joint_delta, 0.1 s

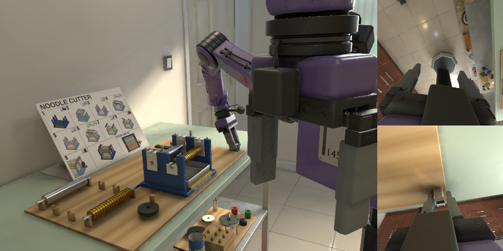R joints 150 54 -95 88 44 -70 -38, -51 -662 33, -20 30 -93, -85 -53 0, 32. L joints 151 32 51 96 -8 -107 80, 461 158 318, 0 0 -100, 0 -100 0, 94. Torso joints 743. Base. Camera 673 349 456, -44 -86 -26, -89 46 -4

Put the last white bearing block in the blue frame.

R500501499498502497505468 B500500500
